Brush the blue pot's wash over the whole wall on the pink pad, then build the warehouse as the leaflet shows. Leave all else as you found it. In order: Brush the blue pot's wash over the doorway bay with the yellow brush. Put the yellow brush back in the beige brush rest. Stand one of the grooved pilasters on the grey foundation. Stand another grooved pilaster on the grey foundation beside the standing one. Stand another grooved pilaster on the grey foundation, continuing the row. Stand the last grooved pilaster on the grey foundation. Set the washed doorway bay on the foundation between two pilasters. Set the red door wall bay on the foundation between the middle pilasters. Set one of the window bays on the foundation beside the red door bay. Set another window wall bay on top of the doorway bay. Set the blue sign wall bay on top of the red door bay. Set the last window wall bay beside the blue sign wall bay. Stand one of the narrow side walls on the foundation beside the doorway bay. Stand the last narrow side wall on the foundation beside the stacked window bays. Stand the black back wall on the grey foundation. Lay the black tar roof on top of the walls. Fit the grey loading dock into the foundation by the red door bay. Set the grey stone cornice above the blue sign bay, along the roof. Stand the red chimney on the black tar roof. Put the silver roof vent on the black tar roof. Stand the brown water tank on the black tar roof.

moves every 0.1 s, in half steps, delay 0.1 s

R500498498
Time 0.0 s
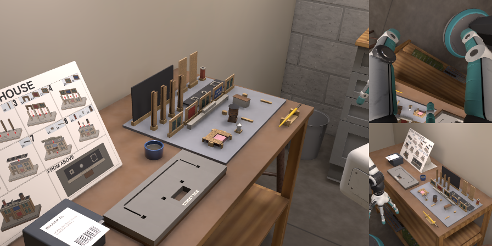C530 R638621504500600500418500443158t500410647i585472647m553573647r447573647l415472647e626481439

B503498503
B509492510
B519484519
B528476528
B536470536
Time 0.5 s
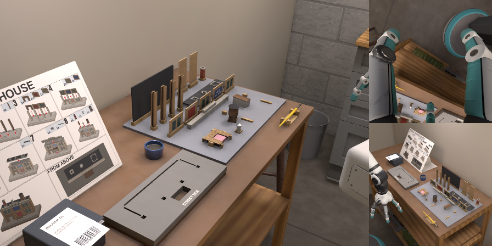C530 R634621511500600500421500439158t500410647i585472647m553573647r447573647l415472647e625481444

B542465542
B547462547
B549460549
B549460550
B548462549
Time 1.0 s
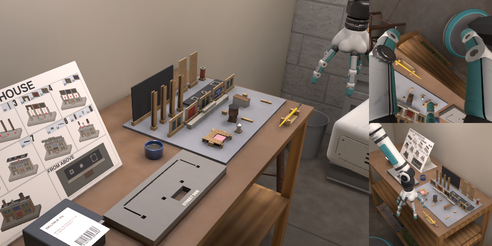C530 R610621546500600500433500425158t500410647i585472647m553573647r447573647l415472647e613481479

B545464545
B540468540
B532473533
B524480525
B515488516
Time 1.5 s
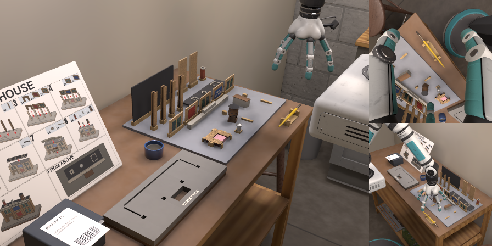C530 R588621568500600500445500417158t500410647i585472647m553573647r447573647l415472647e600481502

B506495507
hold
hold
hold
hold
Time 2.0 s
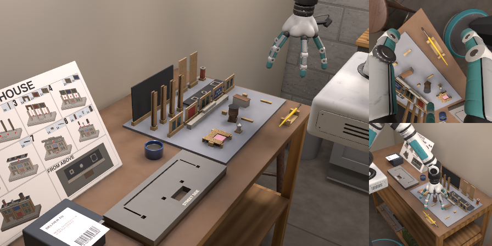C530 R586621569500600500446500416158t500410647i585472647m553573647r447573647l415472647e599481504

hold
hold
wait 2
Ri502500499l498500499
Ri509497496l491497496
Ri513496493l487496493
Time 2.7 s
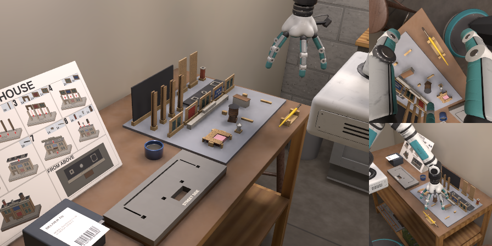C530 R586621569500600500446500416158t500410647i586472646m553573647r447573647l414472646e599481504

Ri517494490l483494490
Ri513496492l487496492
Ri512496491l488496491
Ri510497492l490497492
Ri508497493l492497493
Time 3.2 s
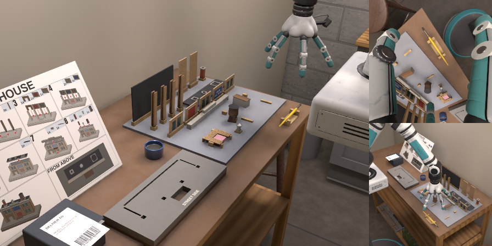C530 R586621569500600500446500416158t500410647i606466635m553573647r447573647l394466635e599481504

hold
R501498498500502500500t500503500m498497500r502497500
R501498498500506500500t500507500m496494500r504494500
R501498498500510500500t500510500m494492500r506492500
R501498498499512502500t500511500m494492500r506492500
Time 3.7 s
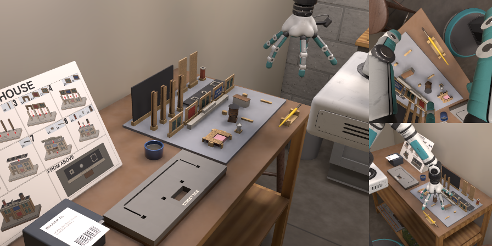C530 R586621569500600500443500418153t500415647i613463629m550568647r450568647l387463629e599481504

R501500498500514503500t500509500m494492500r506492500
R502500497500518503500t500507500m494492500r506492500
R501500496499524502500t500505500m494491500r506491500
R500500497499532502500t500505500m494491500r506491500
R500502497500540503500t500506500m494491500r506491500
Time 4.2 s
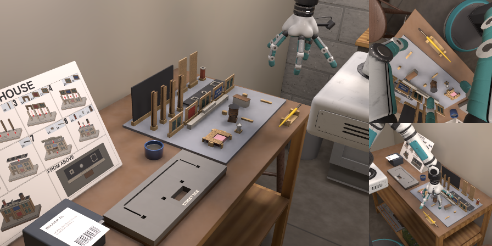C530 R586621569498600499429498430124t500428647i613463629m541556647r459556647l387463629e599481504

R501504496500544503500t500507500m493491500r507491500
R501504496498546503500t500508500m493491500r507491500
R501504496498548503500t500508500m493491500r507491500
R501506496498548503500t500508500m493491500r507491500
R500506493498548503500t500508500m493491498r507491498
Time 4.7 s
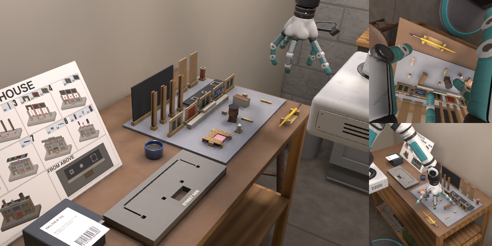C530 R586623568495600500406495466095t500439647i613463629m531543647r469543647l387463629e600482505

R500506493498546503500t500508500m493490494r507490494
R499506494498546503500t500509500m493490490r507490490
R499508494498548503500t500510500m494491489r506491489
R499508494496548502500t500511496m494492491r506492491
R500508493496548502500t500512492m494492495r506492495
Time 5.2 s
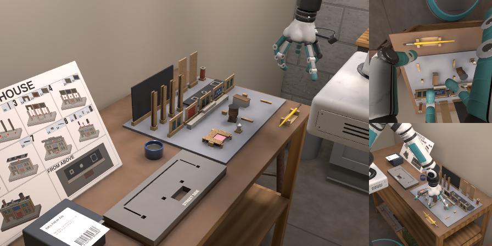C530 R585625567492600500401492512061t500453647i613463629m520528636r480528636l387463629e600482506

R500508493496548502500t500511489m494492498r506492498
R500508493496546502500t500511489m496495499r504495499
R499510494496546502500t500510493m497496500r503496500
R499510494496548502500t500509497
R500510493496548502500t500507499
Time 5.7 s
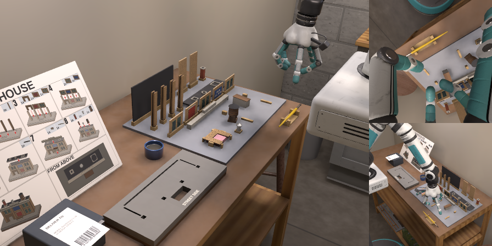C530 R585628566490600500416492554035t500471633i613463629m514519633r486519633l387463629e600483507

R500508493496548502500t500504500
R500508493496546502500t500499499i498501502m497496497r503496497l502501502
R499510494496546502500t500502500i501500500m500500499r500500499l499500500
R500510493496548502500
R499510492496548502500r499502501
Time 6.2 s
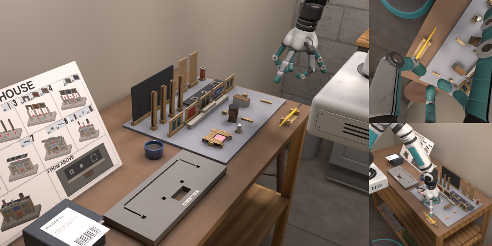C530 R584631564489599500449494586028t500475633i613463629m512517632r488517632l387463629e600484508

R499510492494548501500m501501501r499501501
R499508494497536500500
R500502497499516502500
hold
R501498498500500500500
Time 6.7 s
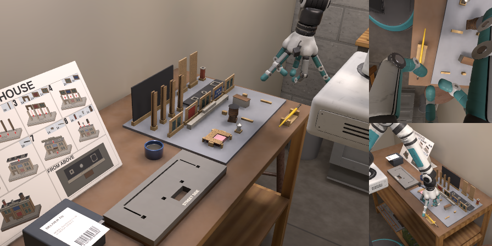C530 R584633563488599501477496597029t500477633i612464630m513518633r487518633l388464630e600485509

hold
hold
R501504496497520500500
R500510493496540502500
R500512493496548502500
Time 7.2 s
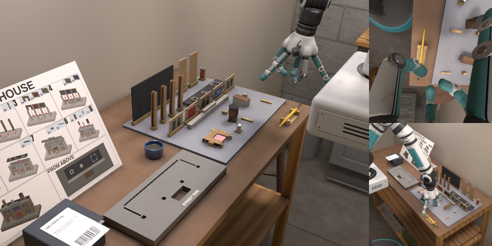C530 R584634563488599501487498599029t500477633i612464630m513518633r487518633l388464630e600485510

R500510493494548501500
R499510492494548501500
R499512492494548501500
R499512492494546501500
R499512492494546501500
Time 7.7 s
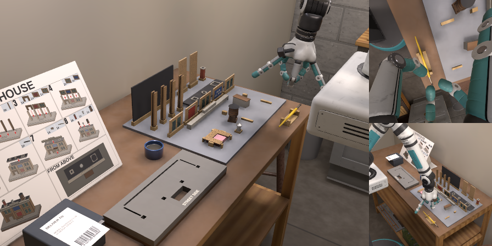C530 R583637561487599501533503594029t500477633i612464630m513518633r487518633l388464630e599486512

R499512492497548500500
R499512492497548500500
R499512492494548501500
R499514492494548501500
R499514492494546501500
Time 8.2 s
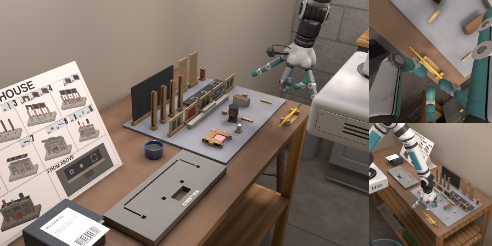C530 R583641559488599503571507570029t500477633i612464630m513518633r487518633l388464630e598488513

R497514490494546501500
R497514490497548500500
R497514490497548500500
R500514490494548501500
R500516490494548501500
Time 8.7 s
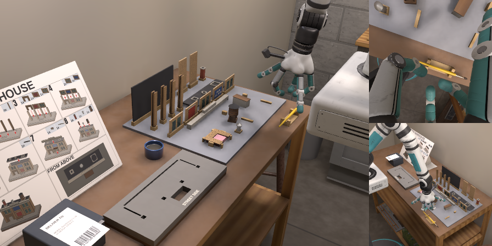C530 R582645557489599504594510531029t500477633i612464630m513518633r487518633l388464630e597490516

R498516489497546500500
R498518489497546500500
R498518489496548499500
R497518490496548499500
R497520488497548500500
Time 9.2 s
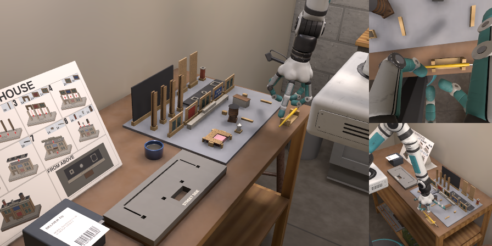C530 R581651555491599504599510486029t500477633i612464630m513518633r487518633l388464630e595493519

R498522486497548500500
R497522488497544500500
R497522488497538500500
R496526485497526500500
R496530482500514500500
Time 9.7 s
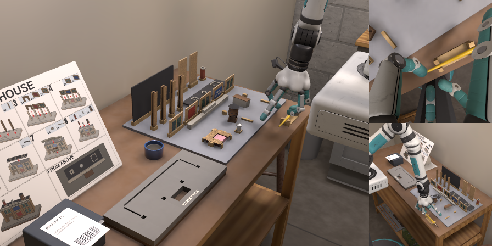C530 R580657552492600504585509448029t500477633i612464630m513518633r487518633l388464630e592497522

R498520489
hold
R501498498
hold
hold
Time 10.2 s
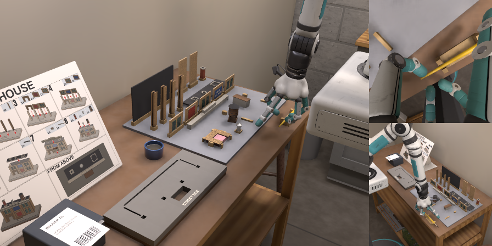C530 R580661550492600505583509445029t500477633i612464630m513518633r487518633l388464630e591499524

hold
hold
hold
R502496497
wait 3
R502514497t500504500m498497500r502497500
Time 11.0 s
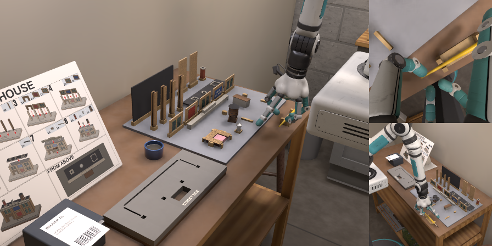C530 R580660550492600505583509445029t500477633i612464630m513518633r487518633l388464630e591499524

R501528496t500505500m497496500r503496500
R500534497t500505500m497496500r503496500
R500530497500502500500t500505500m497496500r503496500
R500516497t500505500m497496500r503496500
R501502498t500505500m497496500r503496500
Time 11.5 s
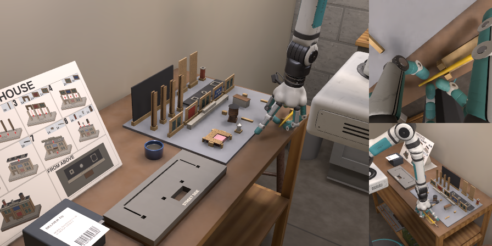C530 R580668549493600504582508444016t500485633i612464630m510513633r491513633l388464630e589505529

Rt500505500m497496500r503496500
R501498498t500505500m497496500r503496500
Rt500505500m497496500r503496500
Rt500505499m497495499r503495499
Rt500501499m499499499r501499499
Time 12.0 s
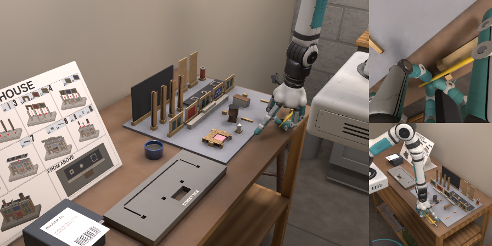C530 R580668549493600504582508444004t500491634i612464630m507509634r493508634l388464630e589505529

Rt500503497i500500499m497497497r503497497l500500499
Rt500506495i497501503m496496495r504496495l503501503
R501496498t500507494i494502505m495494494r505494494l506502505
R501482498i494502505l506502505
R501468498i494502505l506502505
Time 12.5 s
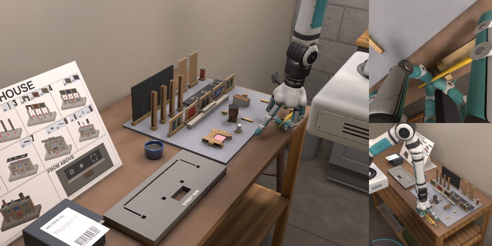C530 R580667549493600505582509444003t500492632i607465635m507508633r493508633l393465635e589505528

R501462498i494502505l506502505
R502466497
R502480497
R501492498
hold
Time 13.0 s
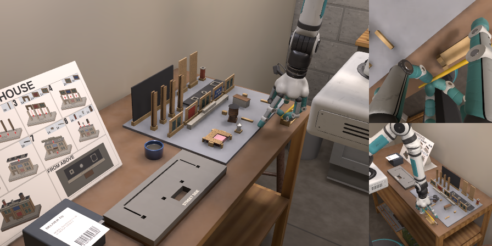C530 R580660549493600505582509444003t500492632i600467640m507508633r493508633l400467640e591498523

hold
R480488493
R458476486499502502500
R435464480496508505500
R421458476493514510500
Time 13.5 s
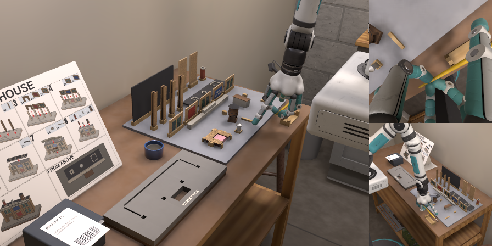C530 R571655547491600503581509442003t500492632i600467640m506508633r494508633l400467640e586495518

R411454477491518513500
R408456477489520515500
R406458476488522516500
R407460474486526519500
R409462475486528519500
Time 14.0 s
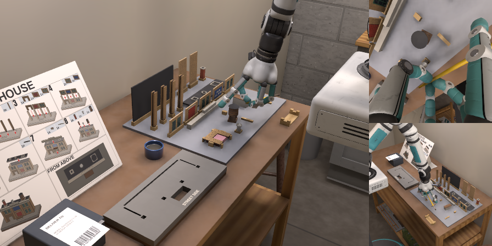C530 R545644540478598497566512426003t500492632i600468640m506508633r494508633l400467640e579489508

R411464477486528519500
R413466476485528521500
R416468476485528521500
R419470478486528522500
R423472480486528522500
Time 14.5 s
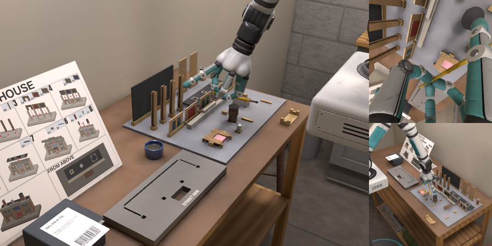C530 R521636533460591492541511410003t500492632i600468640m506508633r494508633l400467640e575487502

R425474480485528521500
R425476480486528519500
R427476478486528519500
R428476480486528519500
R428478480485528521500
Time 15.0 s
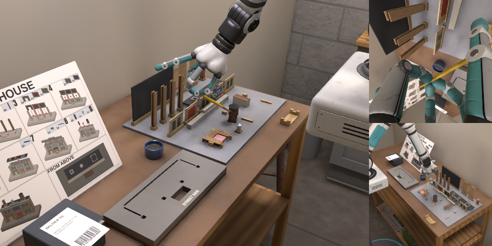C530 R499629528442581494514503401003t500492632i600468640m506508633r494508633l400467640e569488498

R428478480485528521500
R428480480486528519500
R428482480487528521500
R427488478487528521500
R425494477486528519500
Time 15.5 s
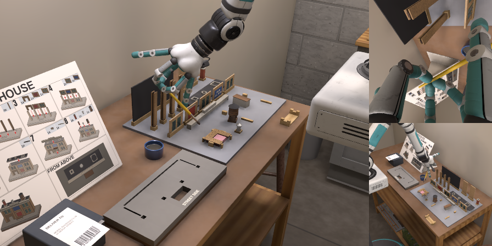C530 R478624523427569501489490401003t500492632i600468640m506508633r494508633l400467640e561491494

R425506477486528519500
R427516478487526518500
R440520483492516511500
R459520488
R482512494
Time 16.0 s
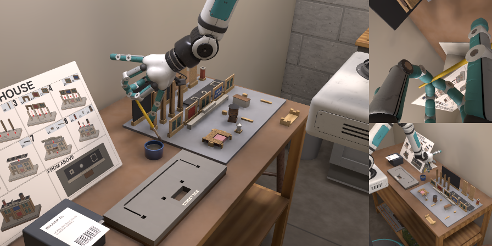C530 R459628518421560509473479406003t500492632i600468640m506508633r494508633l400467640e549499491

hold
hold
hold
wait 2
R503498502
hold
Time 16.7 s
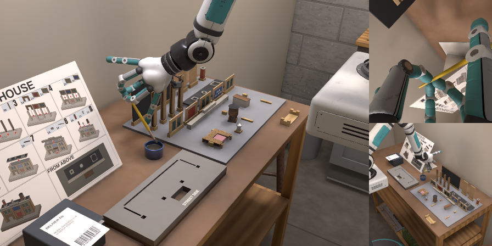C530 R459629518421560509473479406003t500492632i600468640m506508633r494508633l400467640e549500491

R503496502
hold
hold
hold
R504504501
R504512501
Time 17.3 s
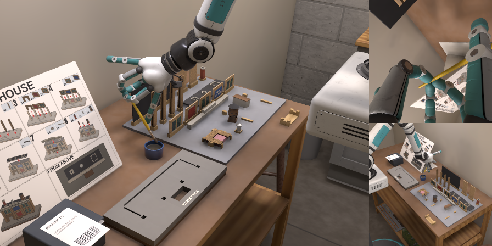C530 R459629518421560509473479406003t500492632i600468640m506508633r494508633l400467640e548500491

R504520501
R504526501t500506496m494495494r505495496
R504526501
R502520501
R503512500
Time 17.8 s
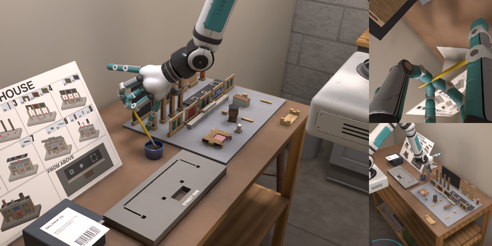C530 R459636518421560509473479406003t500492632i600468640m506508633r494508633l400467640e545505493

hold
hold
R503494502
R503482502
R503468500
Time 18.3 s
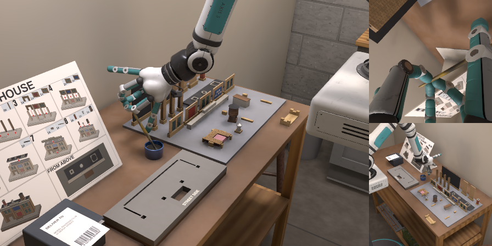C530 R459635518421560509473479406003t500492632i600468640m506508633r494508633l400467640e546504493

R503462500
R508464503500502500500
R528468513
R551476525500502497500
R576488536499502494500
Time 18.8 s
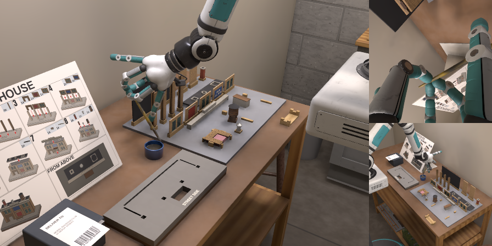C530 R465627520421561510472479406003t500492632i600468640m506508633r494508633l400467640e552497492

R590498543499504492500
R597504547498506489500
R597510547498506489500
R596512545500504490500
R594516544500504490500
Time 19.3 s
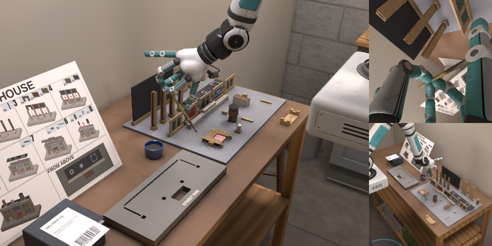C530 R487628531427567512467480408003t500492632i600468640m506508633r494508633l400467640e562492498

R592518543499504492500
R586522541500504493500
R570522534501502496500
R548518523
R525510511
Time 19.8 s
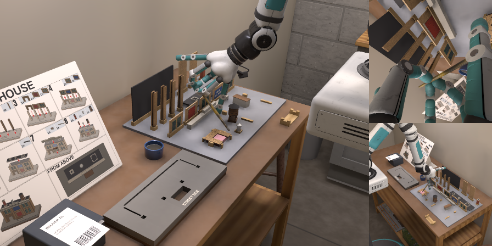C530 R510634542431571514463482409003t500492632i600468640m506508633r494508633l400467640e572493508

hold
R501498498
hold
hold
hold
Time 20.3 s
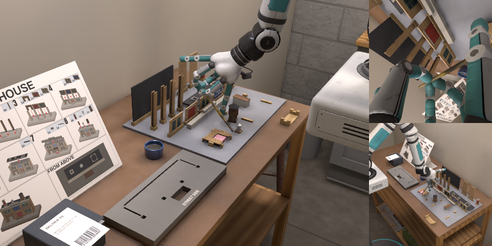C530 R511635543432572514463482409003t500492632i600468640m506508633r494508633l400467640e572493509

R495510506
R489520512
R488516509
R491506506
R486498509
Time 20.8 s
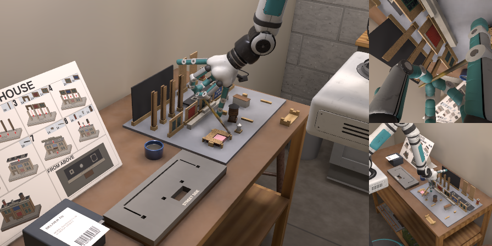C530 R508638545432572514463482409003t500492632i600468640m506508633r494508633l400467640e570496511

R477498515
R471498519
R469498519
R470498520
R475496517
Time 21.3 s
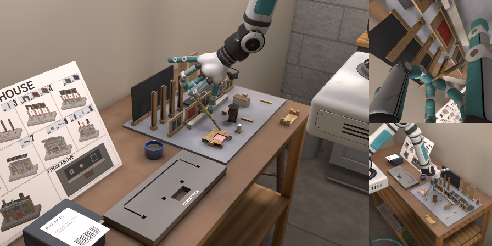C530 R500638550432572514463482409003t500492632i600468640m506508633r494508633l400467640e567499512

R487492508
R504488495
R524488481
R542492469
R550498465
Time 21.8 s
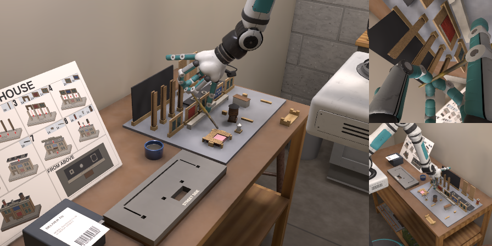C530 R503636547432572514463482409003t500492632i600468640m506508633r494508633l400467640e568496510

R548504465
R526506482
R505508496
R496506505
R492502507
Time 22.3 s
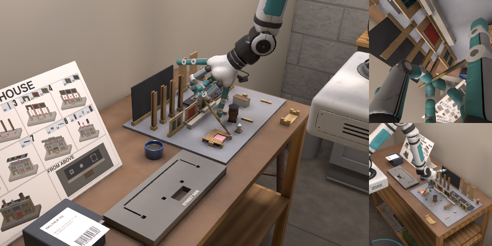C530 R508638543432572514463482409003t500492632i600468640m506508633r494508633l400467640e570496511

R485498511
R477498515
R470498518
R470500518
R471498519
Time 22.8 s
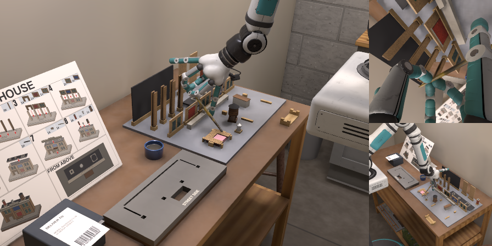C530 R501638548432572514463482409003t500492632i600468640m506508633r494508633l400467640e567498511

R474496518
R487492508
R504488495
R524488481
R544492468
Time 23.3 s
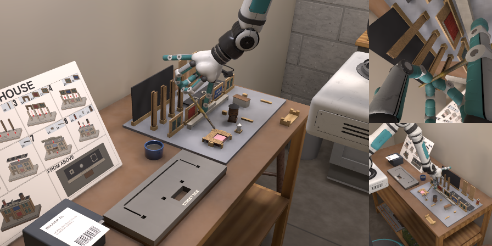C530 R500637548432572514463482409003t500492632i600468640m506508633r494508633l400467640e567497510

R552496463
R546502467
R527508483
R507510498
R495506504
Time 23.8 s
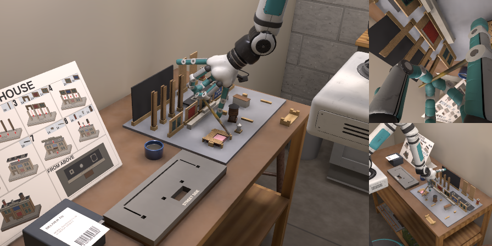C530 R508638542431571514463482409003t500492632i600468640m506508633r494508633l400467640e569496510

R491500506
R485498511
R475498517
R471498519
R471500519
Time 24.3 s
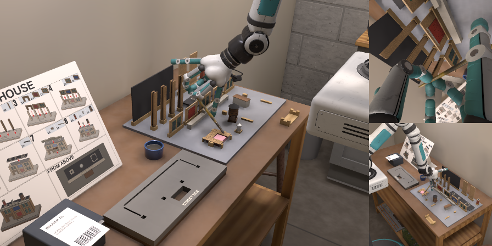C530 R503638546432572514463482409003t500492632i600468640m506508633r494508633l400467640e567497510

R471498519
R473496517
R487492508
R501490498
R505490496
